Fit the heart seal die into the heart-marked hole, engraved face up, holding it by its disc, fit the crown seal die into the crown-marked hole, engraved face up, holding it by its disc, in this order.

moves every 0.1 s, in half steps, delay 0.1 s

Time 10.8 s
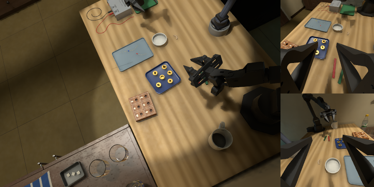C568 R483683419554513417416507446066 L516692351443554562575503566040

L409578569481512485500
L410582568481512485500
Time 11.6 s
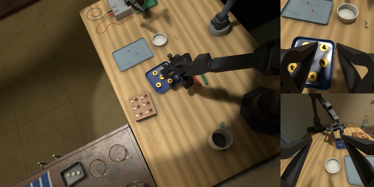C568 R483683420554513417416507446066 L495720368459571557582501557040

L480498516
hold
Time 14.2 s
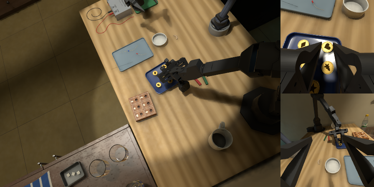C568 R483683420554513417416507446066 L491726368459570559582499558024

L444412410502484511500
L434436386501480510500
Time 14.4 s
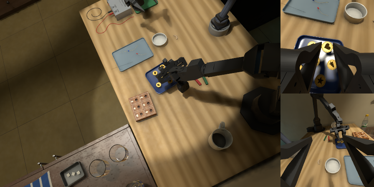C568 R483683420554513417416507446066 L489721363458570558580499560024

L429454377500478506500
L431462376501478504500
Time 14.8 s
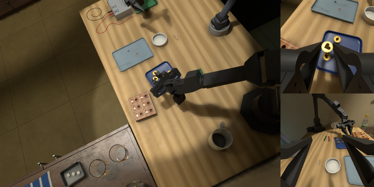C568 R483683420554513417416507446066 L480717345451570553573499568024

L432478372500476506500
L429482372501476504500
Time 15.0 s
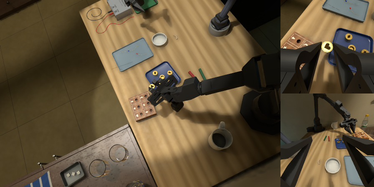C568 R483683420554513417416507446066 L476717335448570550569499572024

L429486372501476504500
L436490382500482506500
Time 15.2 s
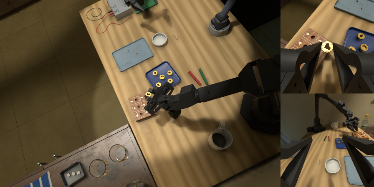C568 R483683420554513417416507446066 L471717325445570546564499577024

L443492398500486506500
L455494419
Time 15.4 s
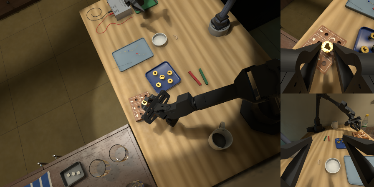C568 R483683420554513417416507446066 L467718316443570544560499580024

L465492442
L476490462
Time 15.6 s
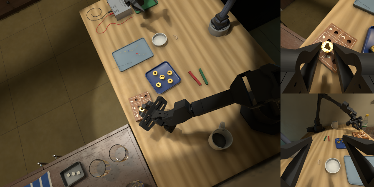C568 R483683420554513417416507446066 L464719310442570542558499581024

L481486477
L485482487
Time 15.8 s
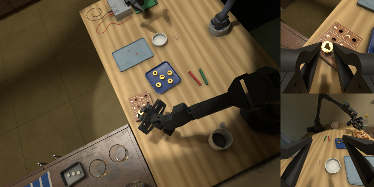C568 R483683420554513417416507446066 L463720308442570542558498581024

hold
hold
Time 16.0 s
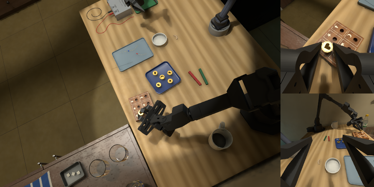C568 R483683420554513417416507446066 L463721307443570543558498581024

L490488498500500506500
L493500504500500503500
L493504507500500503500
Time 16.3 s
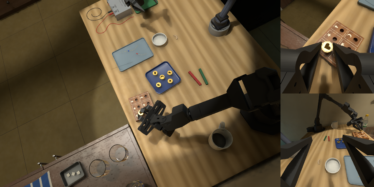C568 R483683420554513417416507446066 L463721307443570543558498581024

L493502507
L493500507
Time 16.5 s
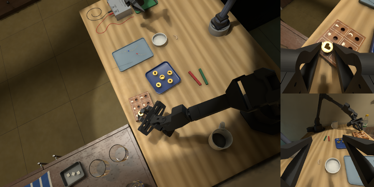C568 R483683420554513417416507446066 L463722307443570542558498581024

L494498508
L496500507
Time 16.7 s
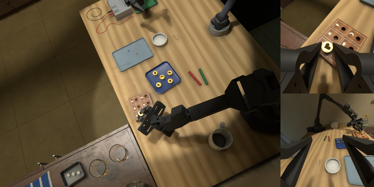C568 R483683420554513417416507446066 L463723307443570542558498581024

L496500507
L496504507
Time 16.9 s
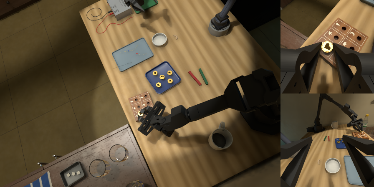C568 R483683420554513417416507446066 L463724307442570542558499581024

L496504507
L497502506
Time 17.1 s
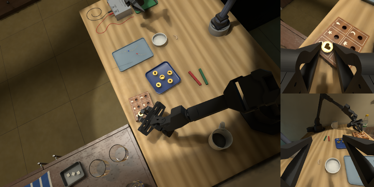C568 R483683420554513417416507446066 L463725307442570542558499581024

L497498506
hold
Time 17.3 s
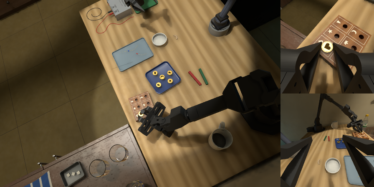C568 R483683420554513417416507446066 L463726307442570542558498581024

hold
hold
L497492506500500503511
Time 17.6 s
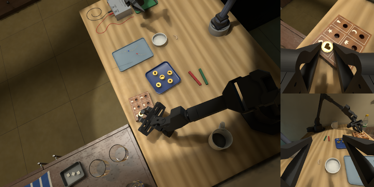C568 R483683420554513417416507446066 L463726307442570542558498581024

hold
hold
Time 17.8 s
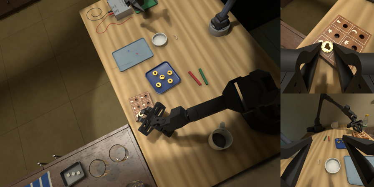C568 R483683420554513417416507446066 L463726307442570542558498581026

hold
hold
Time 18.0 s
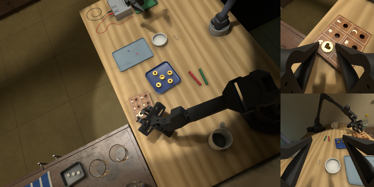C568 R483683420554513417416507446066 L463726307442570542558499582035

hold
L490462507498502507500
L488434511498502510500
L502418526498506510500
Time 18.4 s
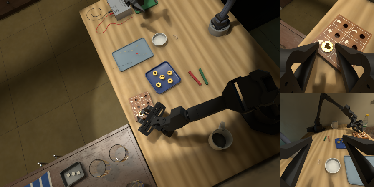C568 R483683420554513417416507446066 L463727307442570542558498582035

L518406549498510510505
L540414581498514507500
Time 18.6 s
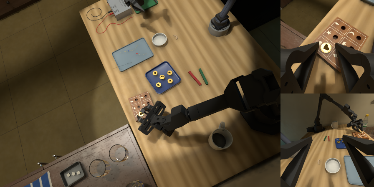C568 R483683420554513417416507446066 L463723308442570543558499581035

L560436611500520506500
L571454631500522506500
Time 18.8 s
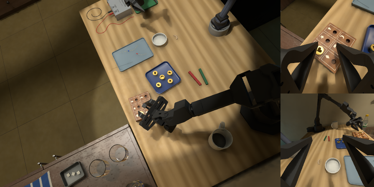C568 R483683420554513417416507446066 L467718314444570544561499579040

L572468635500524506500
L568484625500520506500
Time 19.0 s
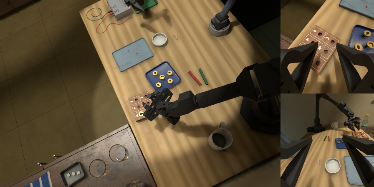C568 R483683420554513417416507446066 L473717324447570548566499575040

L559496607500518506500
L547512582500512503500
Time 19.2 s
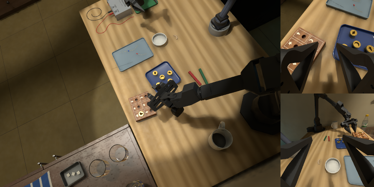C568 R483683420554513417416507446066 L478718334450570551571499571040

L532522558
L519516537501502501500
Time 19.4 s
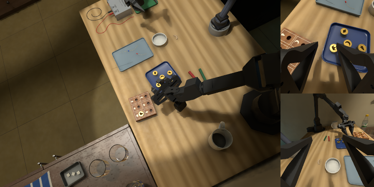C568 R483683420554513417416507446066 L482721341452570553573499568040

L509510522
hold
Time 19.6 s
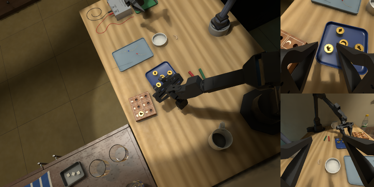C568 R483683420554513417416507446066 L484723343452570553574499568040

hold
L498496507
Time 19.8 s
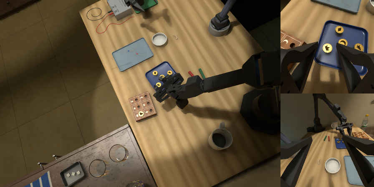C568 R483683420554513417416507446066 L484723344452570553573499568040

hold
L498496507
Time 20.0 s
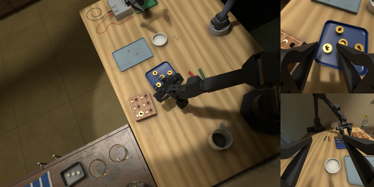C568 R483683420554513417416507446066 L484724344452570553573498568040

L498504507500500503500
L498512507
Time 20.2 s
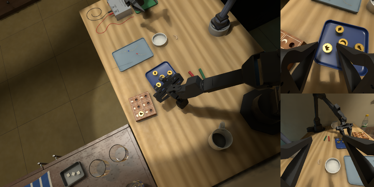C568 R483683420554513417416507446066 L484724344452570553573498568040

L500518508
L500518508
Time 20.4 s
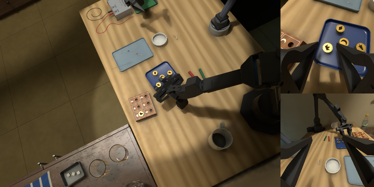C568 R483683420554513417416507446066 L484726344452570552573499568040

L498512507
L498506507
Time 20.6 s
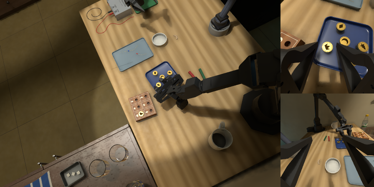C568 R483683420554513417416507446066 L484727344452570552573499568040

hold
hold
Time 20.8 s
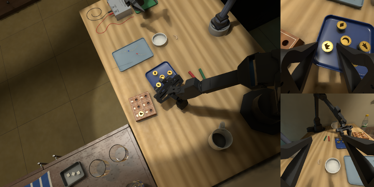C568 R483683420554513417416507446066 L484728344452570552573499569040

hold
L498494507501500501460
hold
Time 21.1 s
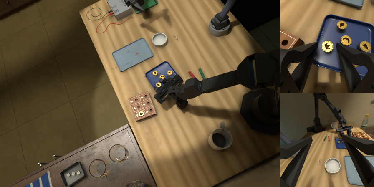C568 R483683420554513417416507446066 L484729344452570552573499569040

hold
hold
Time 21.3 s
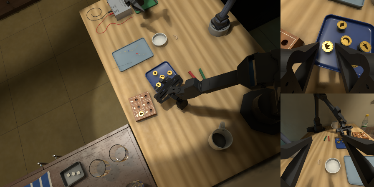C568 R483683420554513417416507446066 L484729344452570552572498569029

L500492506500502503500
hold
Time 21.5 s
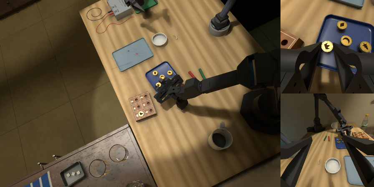C568 R483683420554513417416507446066 L484729344452570552572498569024

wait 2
L490466501500500506500
L482440495501498510500
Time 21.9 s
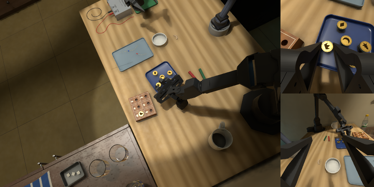C568 R483683420554513417416507446066 L484729344452570552573499569024

L475414482501494510500
L463396466501490513500
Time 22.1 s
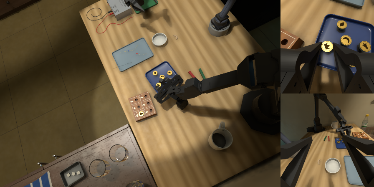C568 R483683420554513417416507446066 L484729344452571552572498569024

L449410430501484510500
L435438399498480507500
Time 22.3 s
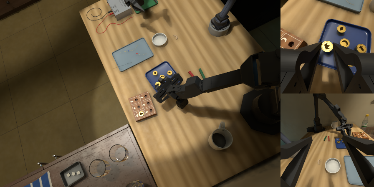C568 R483683420554513417416507446066 L483724343451570552571498570024

L432462383498478507500
L434480386498480507500
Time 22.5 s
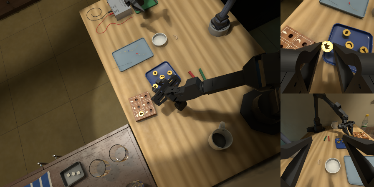C568 R483683420554513417416507446066 L479720337449570549568498574024

L449498413498486504500
L461502441
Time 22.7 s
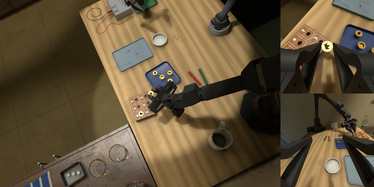C568 R483683420554513417416507446066 L475719327445570546563499578024

L473498468
L479492484500498506500
